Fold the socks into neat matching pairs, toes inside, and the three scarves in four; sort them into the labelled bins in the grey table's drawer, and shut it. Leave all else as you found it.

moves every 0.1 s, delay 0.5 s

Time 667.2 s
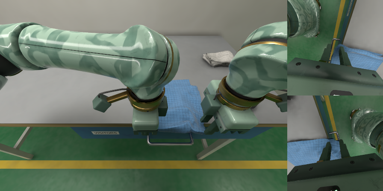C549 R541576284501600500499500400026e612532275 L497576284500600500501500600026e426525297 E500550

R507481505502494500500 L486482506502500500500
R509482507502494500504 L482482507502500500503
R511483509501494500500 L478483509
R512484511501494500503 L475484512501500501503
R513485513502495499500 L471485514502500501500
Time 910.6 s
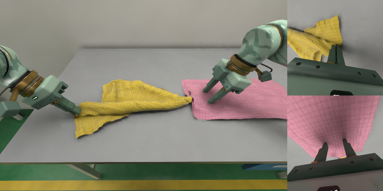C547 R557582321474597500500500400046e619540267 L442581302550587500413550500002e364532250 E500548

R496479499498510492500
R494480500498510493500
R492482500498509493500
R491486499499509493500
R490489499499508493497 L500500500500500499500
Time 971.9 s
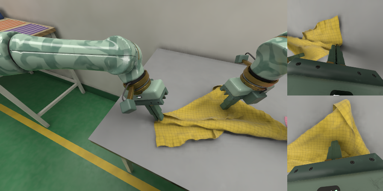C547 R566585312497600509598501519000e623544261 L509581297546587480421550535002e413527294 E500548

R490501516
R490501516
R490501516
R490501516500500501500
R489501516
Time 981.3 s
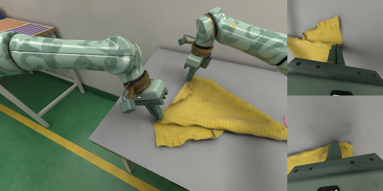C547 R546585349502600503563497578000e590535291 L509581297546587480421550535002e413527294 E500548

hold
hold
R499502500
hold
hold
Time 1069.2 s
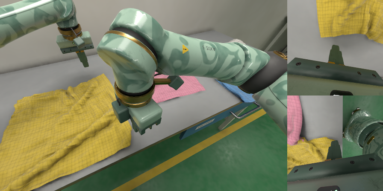C547 R494573285500600500556500417000e564538299 L430573357497600508406500466000e397527288 E500548

R516494509500497500508 L477495479499511501500
R516494508500496500500 L476495479499510501500
R516495508500496499504 L475494479499510501506
R516495509501496499500 L475494479499510501500
R516496509501496500503 L475495479499509501504
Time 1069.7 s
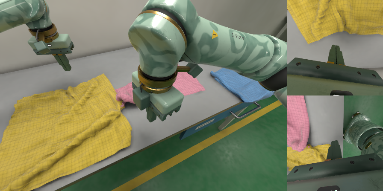C547 R504570291499600500557500418009e575535297 L416570346497600509400498491010e382528277 E500548

R516496508500497500500 L476496479499509501500
R516496508500497500500 L476496479499509501500
R515496508500497500500 L477497479500508501500
R514497507500497500505 L478497480500507501505
R513498507500497500500 L479497481499507501500
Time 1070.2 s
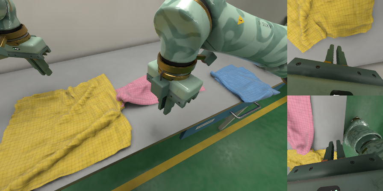C547 R512568296500600500563500422013e584532294 L402568334497600509401496512013e372529265 E500548

R512498507501497500500 L481497483499506501500
R511498506 L483498484499505501500
R510498505500498499500 L485498486500505500500
L491499492500503500500
R502499500500500500503 L497500497499501500503
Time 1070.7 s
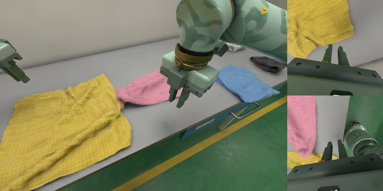C547 R521566301500600499568500426018e592530291 L390566323497600509404495527018e365531253 E500548

hold
hold
hold
hold
hold
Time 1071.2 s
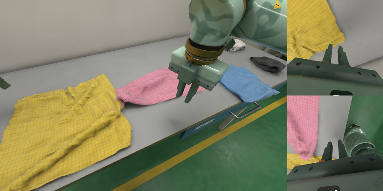C547 R525565303500600499570499429019e595529289 L382565316497600508407495535018e362532246 E500548

R495500505500501500500 L507500495500503500500
R490500511501502500500 L514500491500506500500
R488500514501503501500 L517500488500508500500
R486500515501503501495 L520501486499509500494
R485500517501504501500 L523501484499510500500
R483500519501504501500 L524501483499511500500
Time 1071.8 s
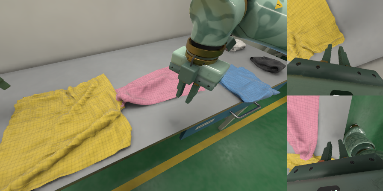C547 R525565304500600499570500428021e594529289 L383565316497600508407495537021e362532246 E500548

R482501521501504501500 L526501482499512500500
R481501522502505501495 L528502481498513500496
R481500523502505501500 L529502480498513500500
R480500523501505501500 L529501479499514500500
R479500524501505501500 L529501479499514500500
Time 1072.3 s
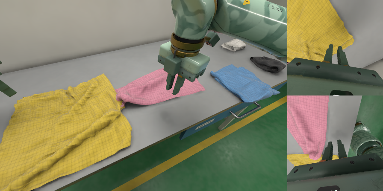C547 R517566313499600501565501424016e585529293 L395566308498600507415495553015e361532244 E500548

R479500524502505501500 L530502479498514500497
R479500524502505501500 L530502479498514500500
R479501524502505501503 L530502480498514500500e504494511
R480501523502505501500 L529501480498513499500
R481500522502505501493 L528501481499513499500
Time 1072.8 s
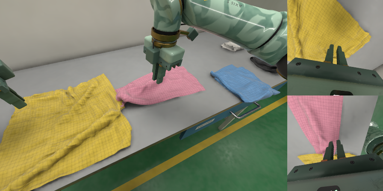C547 R506566326498600503557503418011e572528297 L411567297499600506432495573011e362531245 E500548

R482500522502505501500 L527501482499512500500
R482501521502504501500 L525501482498511500503
R484501519501504501500 L523501484498511500503
R485500516501504501495 L521501486499510499493
R487500514502503500500 L519501487499508499500
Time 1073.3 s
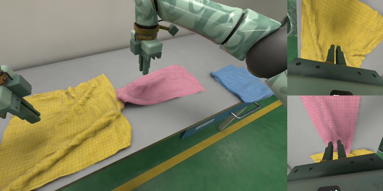C547 R494567340497600505549506413012e556527298 L427569286500600503453497588006e365529252 E500548

R490500512502502500500 L515500490499507500500
R494499507 L509499495
hold
R500499500 L501500499
L500500499
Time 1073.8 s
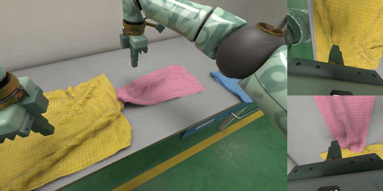C547 R486567350497600507543508410000e539526296 L439570278500600501471499596000e370526262 E500548

R500500500500501500500
B500502506
R500499499 B500504517
B499507529
B498510540
B498513549
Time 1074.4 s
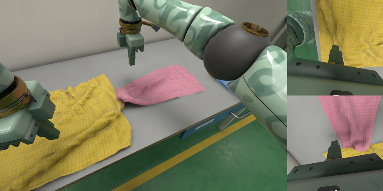C547 R484567352497600508542509410000e535526295 L442570277500600500474500597000e372526264 E500548

B498515558
B497516565
B497517571
B497519575
B497519576
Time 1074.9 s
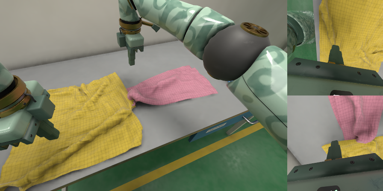C547 R484567352497600508541509409000e532526296 L442570277500600500474500597000e369526261 E500548

B497519576
B497519574
B497518569
B497516563
B498514556
